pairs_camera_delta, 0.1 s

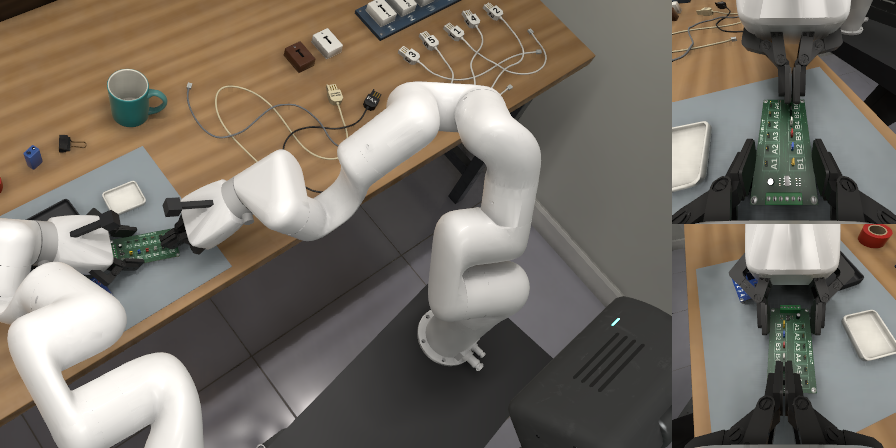R -300 26 1373, -81 45 38, -30 -87 38, 2. L -387 44 1369, 70 7 71, 30 87 -38, 59. Camera 1309, 19 -45 -87

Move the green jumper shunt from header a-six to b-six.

R: position x=+1 y=+2 z=+4 rotation rx=+0.0 ry=+0.4 rz=-0.2 grip=-2 | L: position x=-2 y=+8 z=+9 rotation rx=-0.5 ry=-0.3 rz=-0.1 grip=-11
